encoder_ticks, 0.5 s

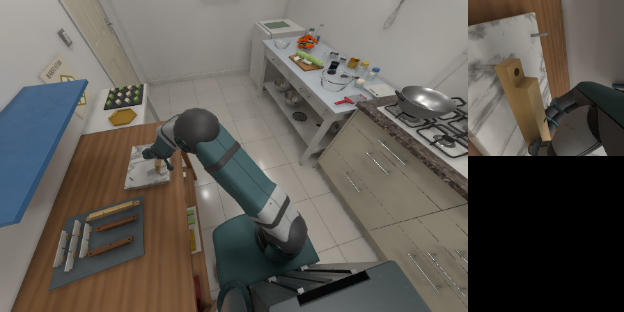R joints -40 44 97 -12 -58, 593 421 88, 65 -12 -75, 13 99 -4, 16, tips 15 31 124, 24 61 125, 7 62 125. Torso joints 652. Base. Camera 11 155 753, 56 -15 -81, -25 -97 0
1593,2552,3149,1906,1392,16,15,31,124,24,61,125,7,62,125,652,0,0,2048

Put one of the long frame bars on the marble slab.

1589,2566,3157,1874,1395,1,17,41,122,22,54,124,6,59,124,652,0,0,2048
